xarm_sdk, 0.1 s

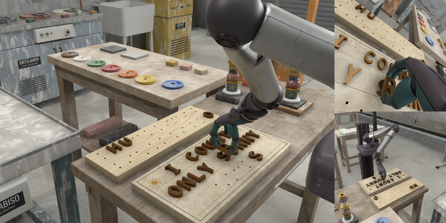R 460 -15 72, 0 0 -100, 100 -6 0, 41, tips 15 18 125, 23 73 125, 6 75 125, -10 43 56, -22 42 51. Base. Camera -52 713 601, 66 -62 -43, -68 -73 1
arm.set_servo_cartesian([460.0, -15.1, 72.3, 179.8, -0.2, 86.6])
arm.set_gripper_position(362)
arm.move_thumb(15.2, 18.3, 124.5)
arm.move_index(23.4, 73.4, 125.1)
arm.move_middle(6.2, 75.0, 125.4)
arm.move_ring(-10.1, 43.1, 55.8)
arm.move_little(-22.1, 41.7, 50.6)
base.move(0.0, 0.0, 0.0)

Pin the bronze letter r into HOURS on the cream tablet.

arm.set_servo_cartesian([409.7, -33.3, 71.5, 180.0, -0.2, 86.6])
arm.set_gripper_position(232)
arm.move_thumb(16.3, 28.9, 122.4)
arm.move_index(22.8, 67.9, 124.3)
arm.move_middle(6.1, 69.3, 124.1)
arm.move_ring(-10.3, 43.4, 55.6)
arm.move_little(-21.7, 41.7, 50.4)
base.move(-0.1, 0.0, 0.0)
